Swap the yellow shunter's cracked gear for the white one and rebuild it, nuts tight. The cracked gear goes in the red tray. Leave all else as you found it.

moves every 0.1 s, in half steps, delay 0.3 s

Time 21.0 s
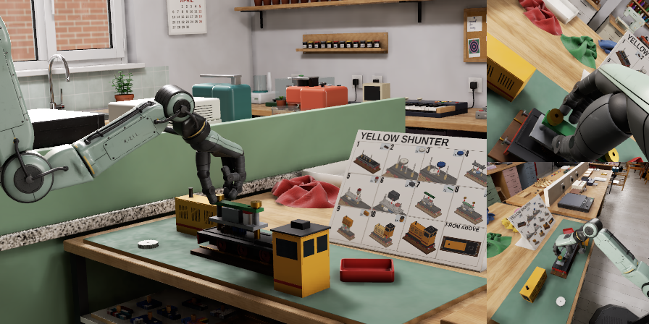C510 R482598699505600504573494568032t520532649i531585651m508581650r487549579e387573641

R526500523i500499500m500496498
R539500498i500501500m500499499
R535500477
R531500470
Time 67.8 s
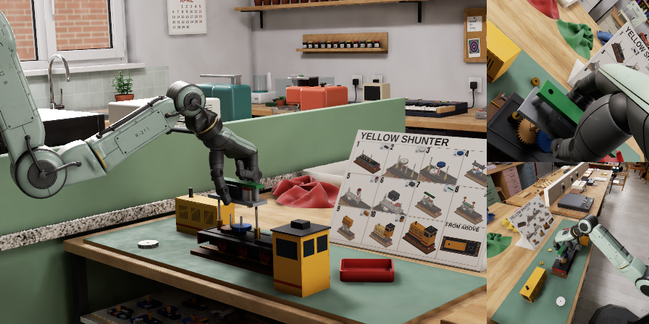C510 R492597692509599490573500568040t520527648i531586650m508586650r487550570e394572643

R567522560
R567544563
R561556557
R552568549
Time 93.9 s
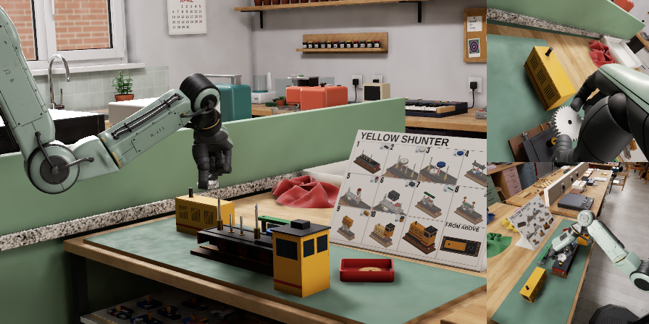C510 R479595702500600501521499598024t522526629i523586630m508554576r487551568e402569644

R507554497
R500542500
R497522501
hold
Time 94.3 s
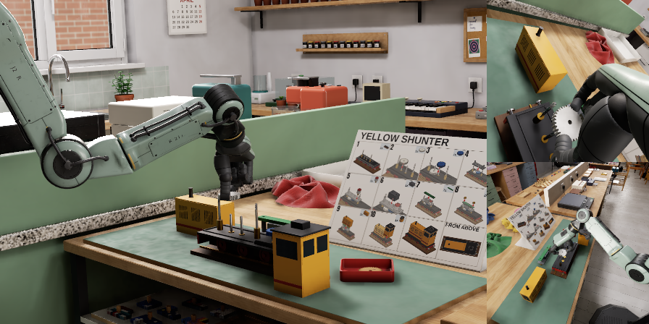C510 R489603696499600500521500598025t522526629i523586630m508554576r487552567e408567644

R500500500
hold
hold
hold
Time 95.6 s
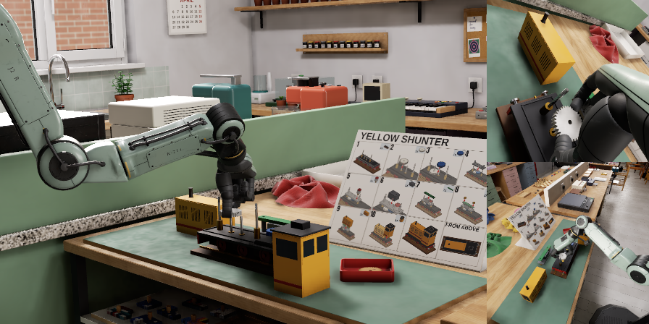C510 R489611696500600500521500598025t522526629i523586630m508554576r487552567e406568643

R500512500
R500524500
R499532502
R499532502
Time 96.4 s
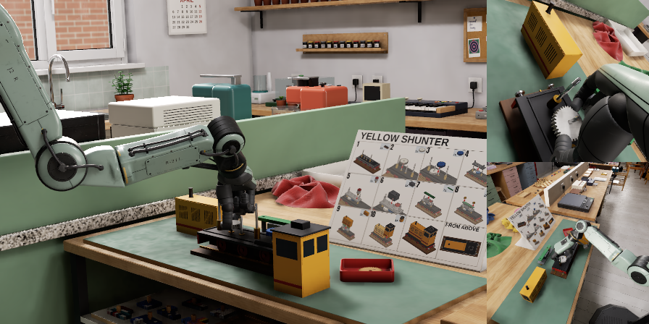C510 R489619696500600500521500598025t522526629i523586630m508554576r487552567e405568643

hold
Rt500503499i501496499
Rt500499500i500499500
Ri500501500
Rt500499500
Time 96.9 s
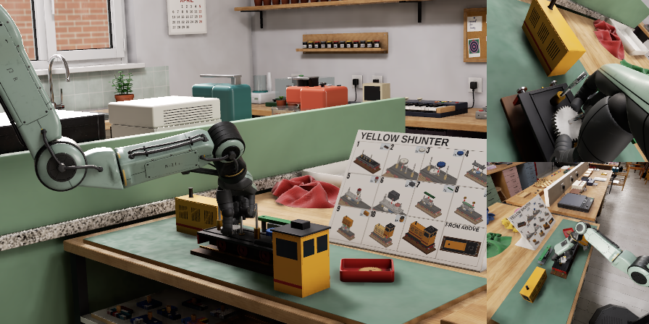C510 R489621696500600500521500598025t522526629i523586630m508554576r487552567e405568643

Rt500499500i500501500
R500498500t500498500i500501500
Rt499496501i499503501
R500494500t499497502
R499484502t499498501m500499502r500499502
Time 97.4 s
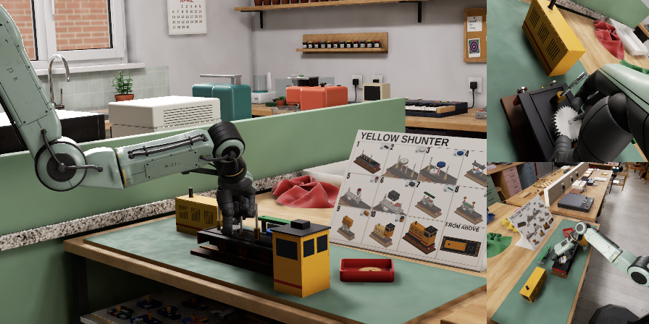C510 R489621696500600500521500598027t522524629i523588630m508554576r487552567e405568643

R500472500t500500501i500501501m500499507r500498506
R500452500
R503434499m500500507r500499506
R510432492499502502500m500500507r500499506
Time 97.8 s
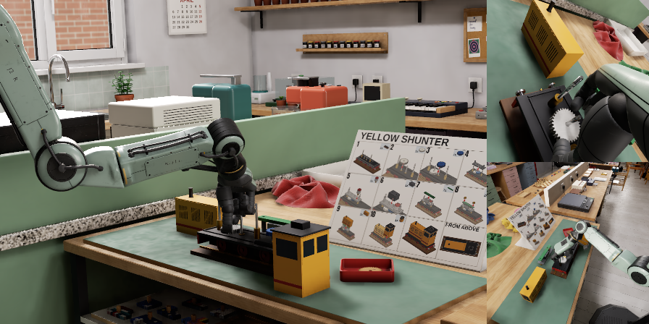C510 R489618696500600500521500598032t522521630i522590631m508553577r487552568e405568643

R520440479499506502500m500500506r500499506
R538456458500508500500r500499505
R553474441500508500500
R563490433499508502500
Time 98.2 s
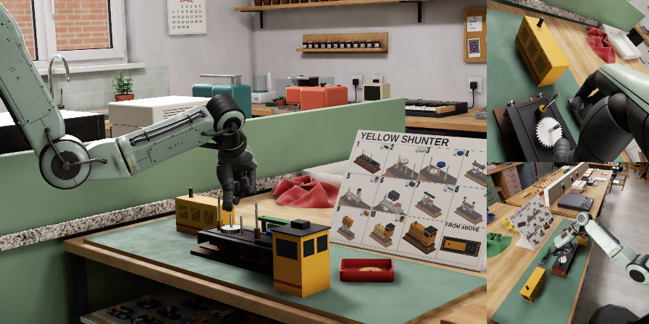C510 R491605695500600500522500598031t522521631i522591632m508552587r487549576e407567643

R565502429499508502500
R561512432500508500500
R553518441498506499500
R541516457498504499500
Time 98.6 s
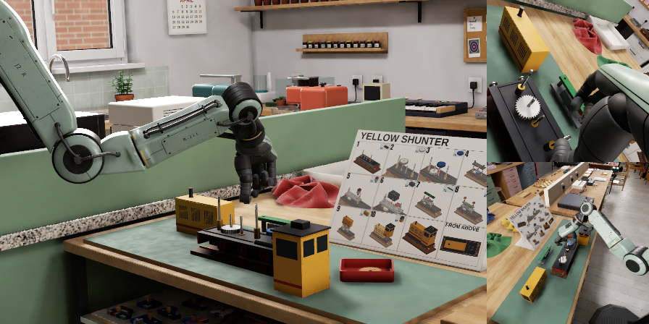C510 R503600682500600500528500596031t522521631i522591632m508553589r487549580e415564640

R527514472499504497500
R513508487
hold
hold
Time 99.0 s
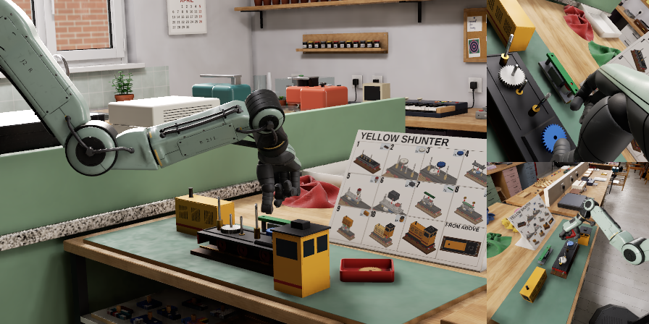C510 R513604670499600500532500595031t522521631i522591632m508553589r487549580e423560636

hold
R500514500
R500530500
R497546501
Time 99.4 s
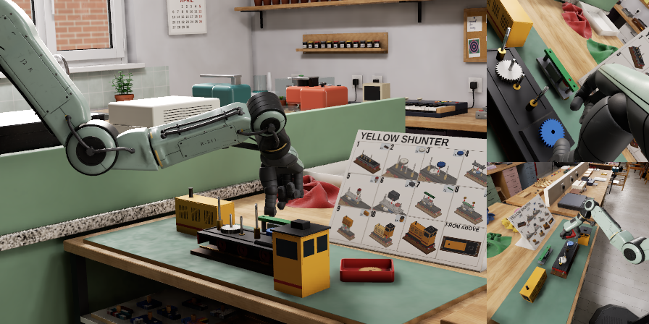C510 R514604669500600500533500594031t522521631i522591632m508553589r487549580e424560636

R497552501
R497544501500500500500
R499530502
R500516500
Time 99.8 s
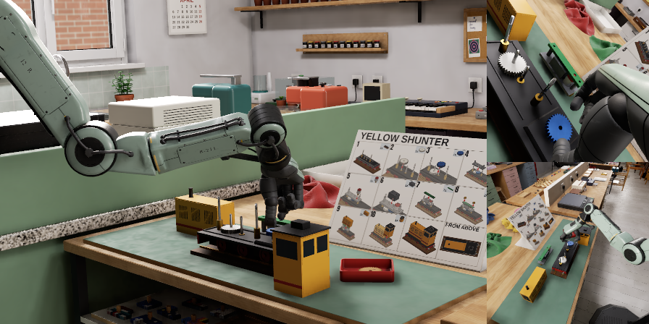C510 R514612669500600500533500594031t522521631i522591632m508553589r487549580e423560636

hold
hold
hold
Rt500504498i500496499
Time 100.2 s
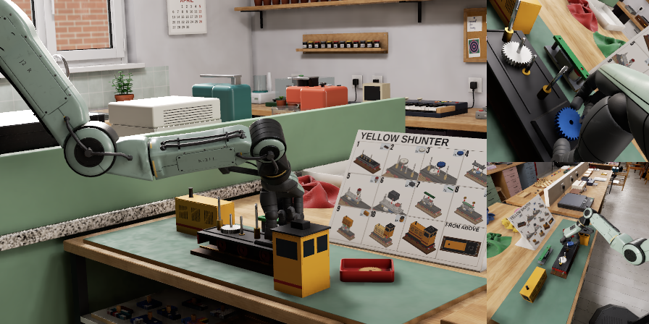C510 R514618669500600500533500594031t522521631i522591632m508553589r487549580e423560636

Rt501507498i501493499
Rt500510498i501490499
Rt500509499i501494499
Rt499497501i500499499
Rt500499500i501497498m500500498r500500498
Rt501501499i501494497m500500496r500500496
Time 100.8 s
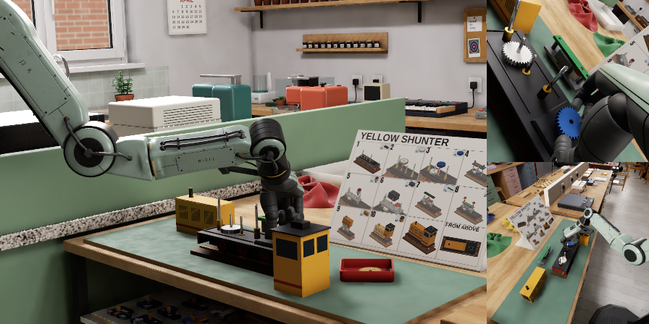C510 R514617669500600500533500594023t522527629i522585631m508553589r487549580e423560636

Rt501505499
R500492500t501507497i501493498m500500496r500500496
R500478500i501493499m500500496r500500497
R499458502m500500496r500500497
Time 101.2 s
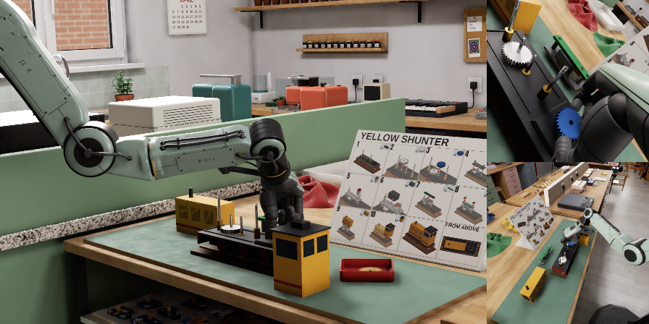C510 R514617669500600500533500594024t522525630i523584630m508553587r487549578e423560636

R495440504m500500496r500500497
R487426513i501492498m500500496r500501497
R477418526
R464428539m500500497r500501497
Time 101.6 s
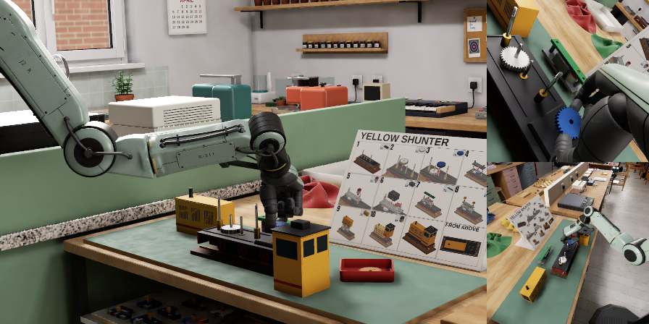C510 R514613670500600500533500594022t522527628i523584630m508553582r487549574e423560636

R451448552
R444476560m500501498r500501497
R442506563
R450534554
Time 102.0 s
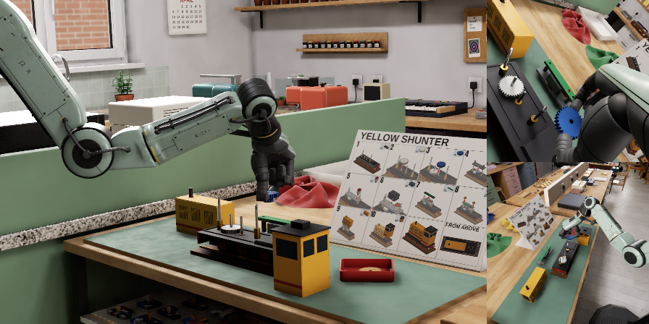C510 R509596675501600500533500594022t523528628i523584631m508553578r487550570e421562638

R466556536
R483558520
R493548507
R499530502
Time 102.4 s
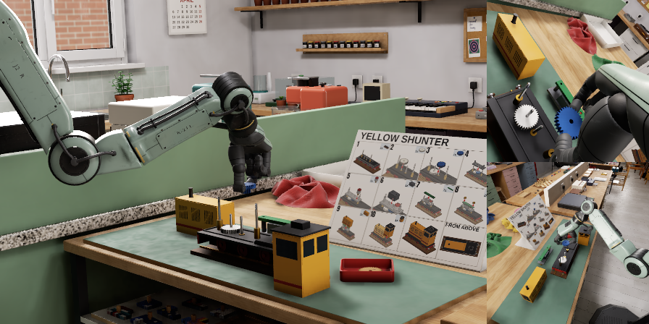C510 R497596687500600499533500594022t523528628i523584631m508554576r487551568e412566642

hold
hold
hold
R501506498503500499500
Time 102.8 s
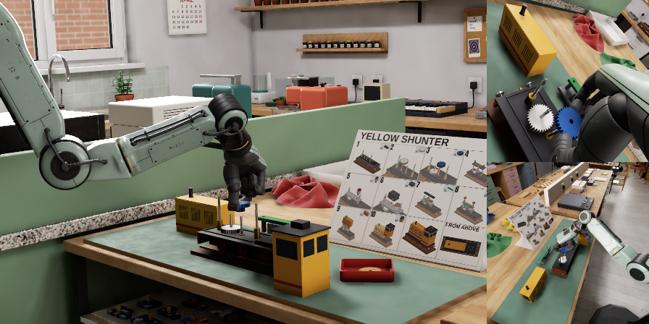C510 R495607690500600500533500594022t523528628i523584631m508554576r487551567e408567642

R502510497504500500500
R501510498
R500508500502500501500
R500508500
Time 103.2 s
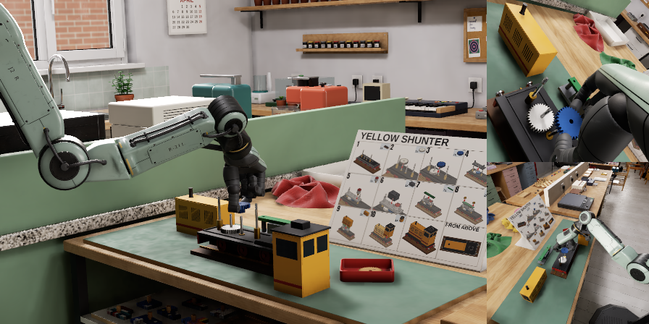C510 R495607690500600501533499595022t523528628i523584631m508554576r487551567e407568641

R500508500
hold
hold
hold
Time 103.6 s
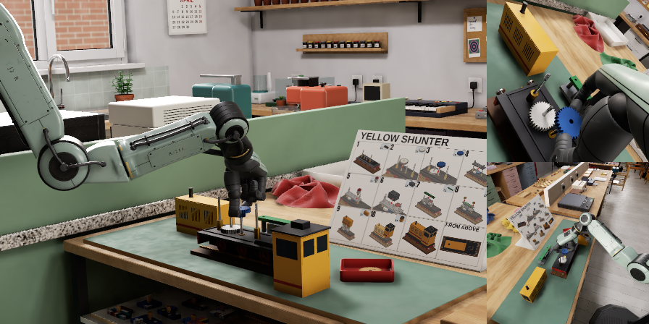C510 R495610690499600502533498594022t523528628i523584631m508554576r487551567e407568641

R500512500
R500524500
R500530500
R498532499
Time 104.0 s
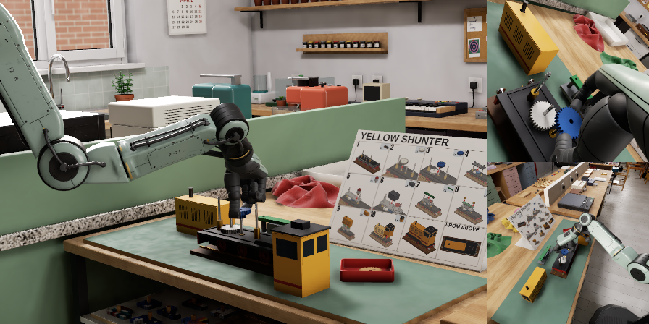C510 R495610690499600502533498594022t523528628i523584631m508554576r487551567e407568641

R498528499
R500522500
R500512500
hold
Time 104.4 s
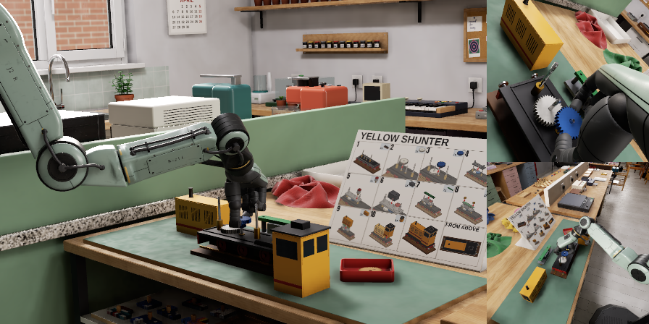C510 R495616690499600502533498594022t523528628i523584631m508554576r487551567e406568641

hold
R500498500t500503500i501493498r500501500
Rt500501500i500498499r500501500
Rt500499500i500501500r500499500
Rr500499500
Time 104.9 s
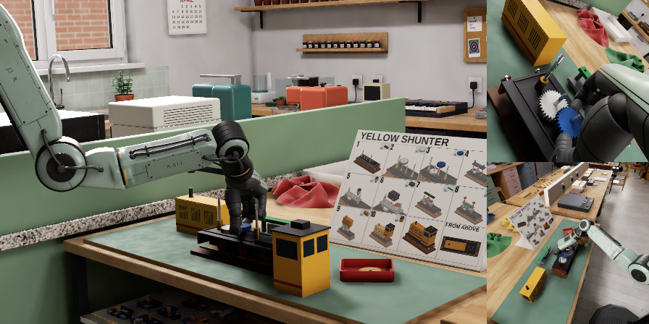C510 R495619690499600502533498594022t523528628i522584631m508554576r487551567e406568641

Rt500499499
R500498500t500499500i500501500
R500496500t500497500i500503500
R500492500t497494503i499507501m500499504r500499503
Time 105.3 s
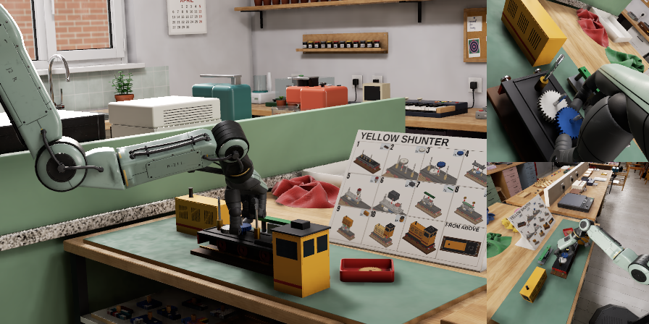C510 R495619690499600502533498594024t522527629i522586631m508554576r487551567e406568641

R500482500t499495503i499505501m500499508r500499506
R500470500t499498501m500498509r500499506
R500450500i500499500m500500507r500499507
R501436503500502500500m500500506r500499506
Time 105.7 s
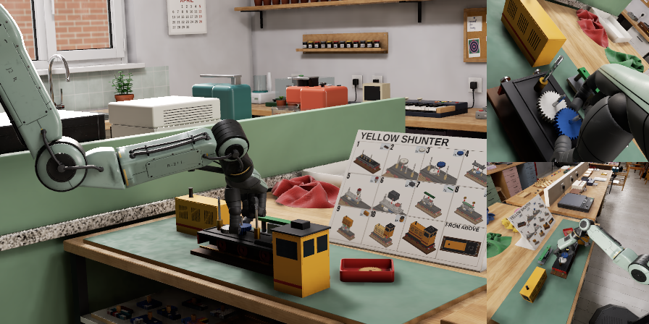C510 R495618690499600502533498594028t522524629i522589631m508553577r487550568e406568641

R509444512498508499500r500499505
R520462524497516498500r500500503
R537484544494524494500
R549502558494530491500
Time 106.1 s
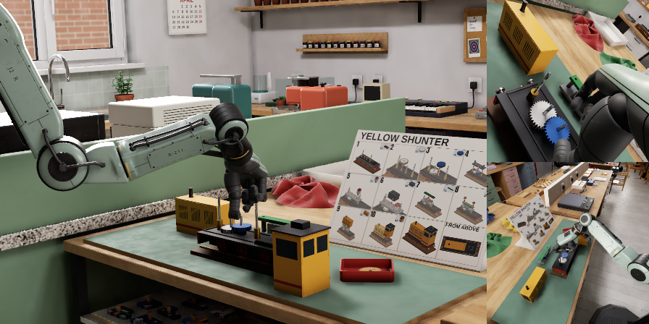C510 R495608690500600502533498594031t521521630i521591632m508552587r487549576e407568641

R555516567494532491500
R557524568494532491500
R556526565495532490500
R552524560495530490500
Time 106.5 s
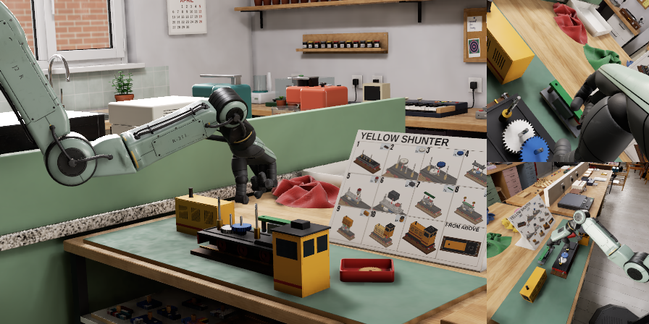C510 R503604698503600498549500587031t521522630i522591632m508552589r487549579e410566646

R539518547496522491500
R527510533497514493500
R514506516
R504500505499502497500
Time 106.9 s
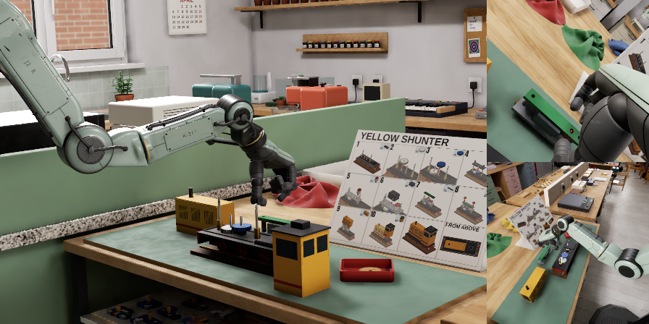C510 R515609712507599492568501573031t521522630i522591632m508552589r487549579e417561655

hold
R498500499501500498500
hold
Rt501498504i500504506m500500505
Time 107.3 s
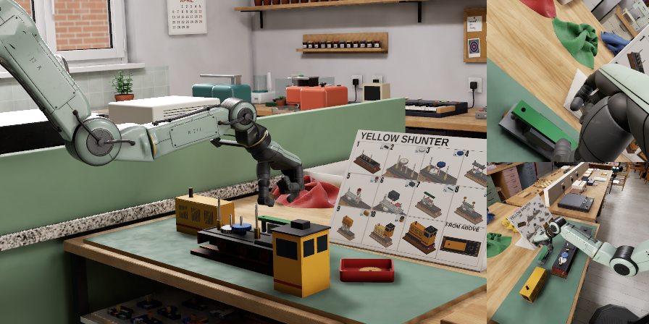C510 R519610717509599489573501568031t521522630i522591632m508552589r487549579e419559659

Rt501489514i502515515m499506526
Rt503477518i504527517m498532551
Rt498470512i506527510m498561553
Rt498477504i506515503m500559534
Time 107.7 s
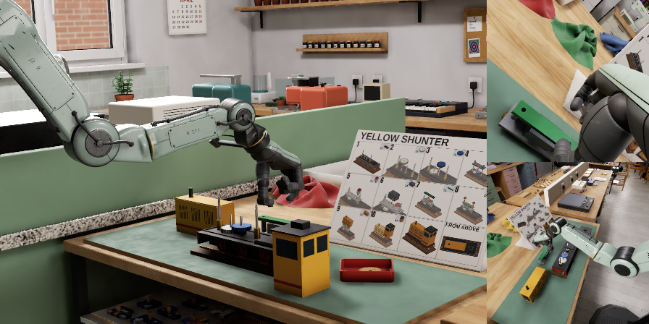C510 R519610717510599490573500568032t521521631i521591633m508552590r487549579e418559658

Rt497488500i506504501m503544511
Rt499495500i504503500m502521501
hold
hold
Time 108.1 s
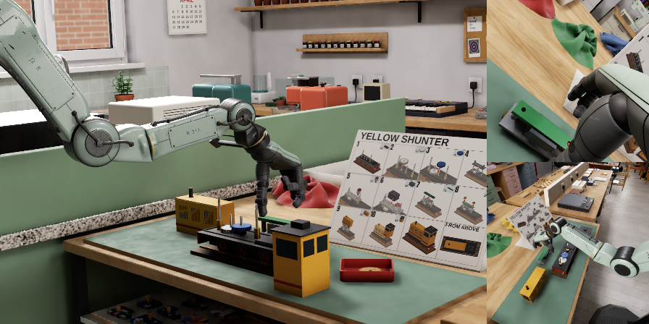C510 R519610717510599490573500568102t521492648i527622650m506604649r487549579e418559658

R500506500t500503501i500495501m500496500
R500510500t500507501i500491500m500492499
R500512500t500510501i500489500m500489499
R500512500t499511501i500493499m501489500
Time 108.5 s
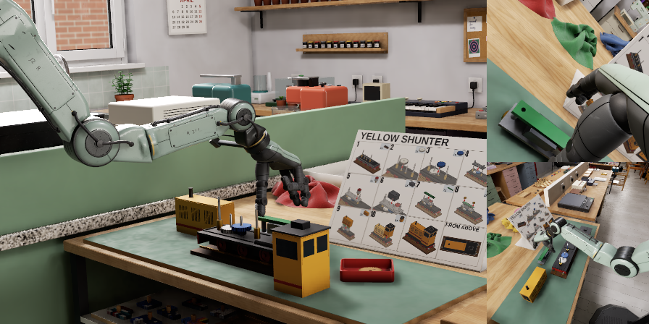C510 R519610717510599490573500568115t520487648i531625649m508625650r487549579e418559658

R500514500t499510500i500494499m501489500
R500514500t500510500i500492500m500489501
R500512500t500510500i500490500m500489500
R500510500t500510500i500489500m500489500
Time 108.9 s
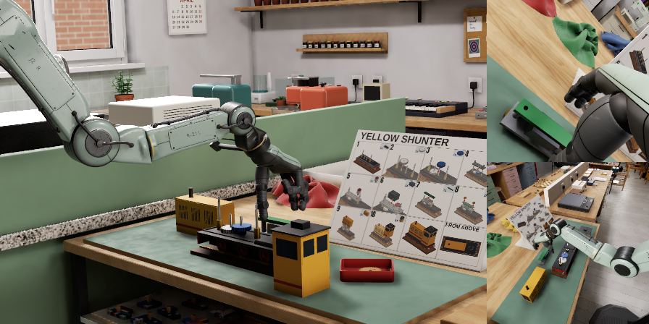C510 R519613717510599490573500568097t520497649i531612650m508614649r487549579e418559658

R498512499t500510500i500489500m500495500
R498514499t500509500i500495500m500495500
R500514500t500502500i500496500m500497500
R500512500t500502500
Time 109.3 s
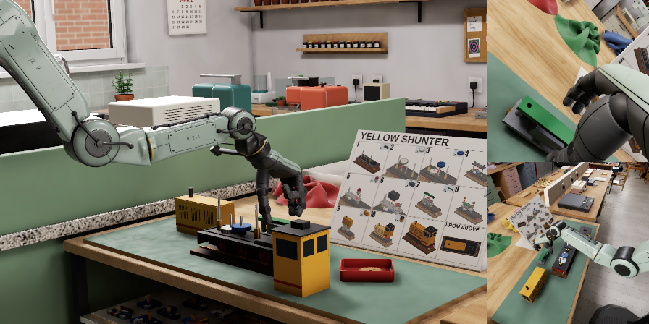C510 R519616717510599490573500568073t519509649i531602650m508600650r487549579e418559658

R499514502i500498500
R499516502t500505499i500496499m500497499r500500498
R500518500t500501500i500499500m500499500r500500501
R500520500i500501500r500500501
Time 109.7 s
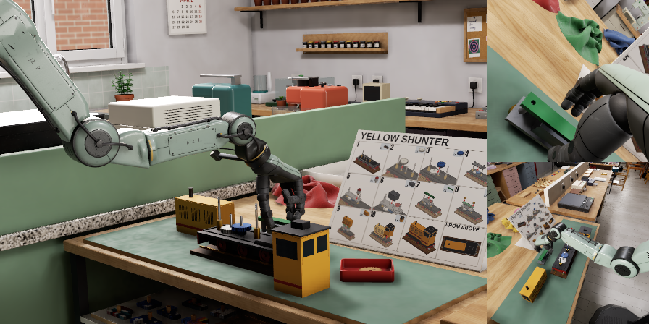C510 R519619716510599490573500568060t519516649i531595650m508595650r487549579e418560658

R500522500
R500522500
R500524500
R498522499
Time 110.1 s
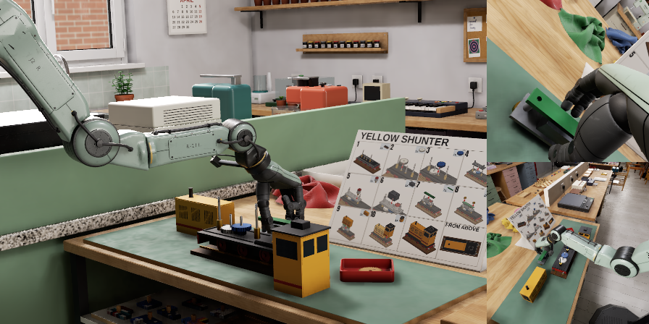C510 R519623717509599490573500568057t519518649i531593650m508594650r487548580e418559659

R498512499
hold
R500500500
hold
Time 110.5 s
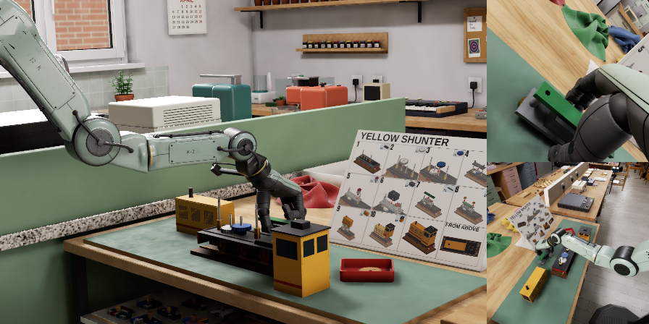C510 R519628717510599490573500568058t519517649i531594650m508594650r487549580e419559659

Rt500502500i500498500m500498500
Rt500506500i500495500m500495500
Rt500509500i500492500m500491500
Rt500511500i500490500m500489500
Rt500511500i500489500m500489500
Rt500504499i500499500m500498499r500500499
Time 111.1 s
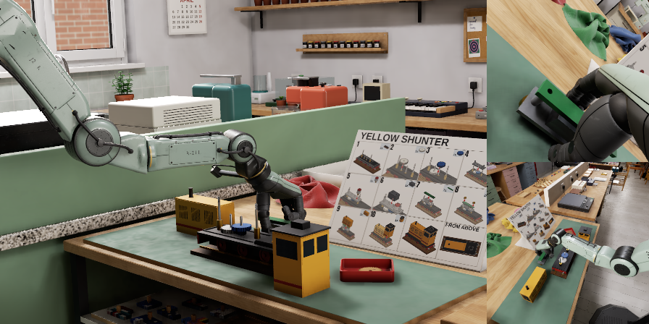C510 R519628716510599490573500568054t519519649i531593650m508592650r487549580e419559659

Rt501515496i499495498m499494497r500500497
Rt502526493i498491497m499490495r500500496
R500498500t503527492i499488497m499487495
R500486500t503528492i499485497m500484495r500500496
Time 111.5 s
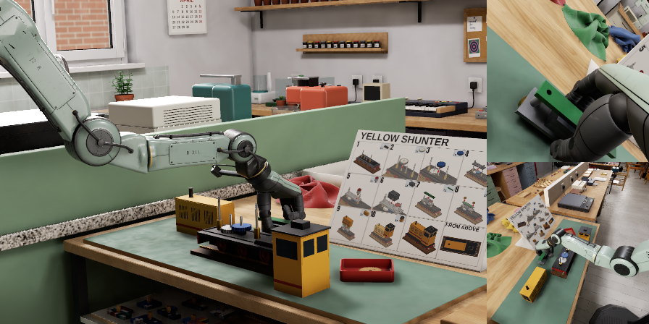C510 R519628717510599490573500568042t519525650i531586651m508586651r487549580e419559659

R500472500
R500454500r500500497
R498440496t501527492r500501497
R487420487
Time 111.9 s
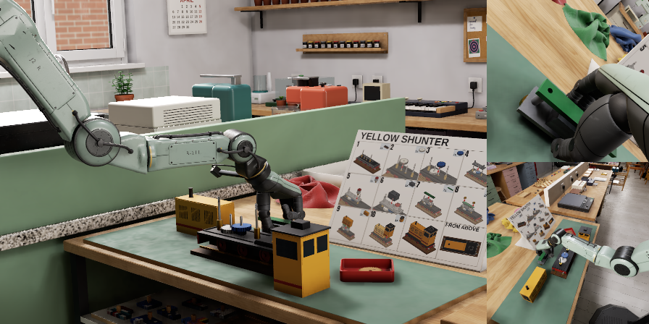C510 R519628716509599490573500568040t520527648i531587650m508586650r487549576e419559659

R476406478m499485495r500501497
R463408468
R454414460r500501497
R446424450
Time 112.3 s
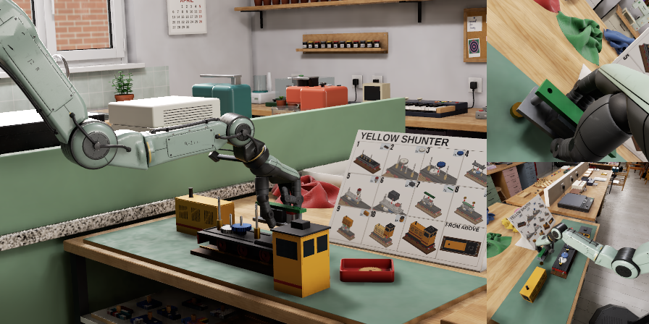C510 R518616715510599490573500568040t520527649i531586650m509586650r487549572e416561657

R442434445
R437450442r499501499
R437464442
R447486453
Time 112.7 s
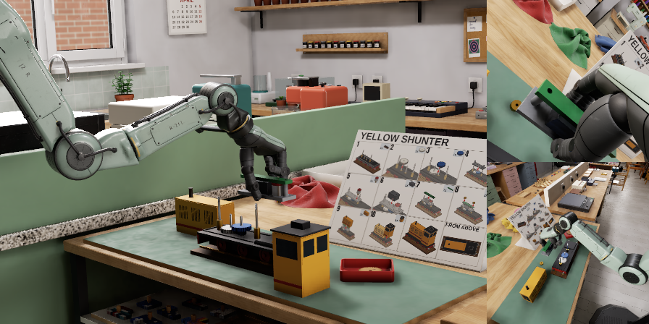C510 R508598707511599490573499568040t520527648i531586650m509586650r487551569e409566652

R461506464
R478520479
R493524493
R498516499
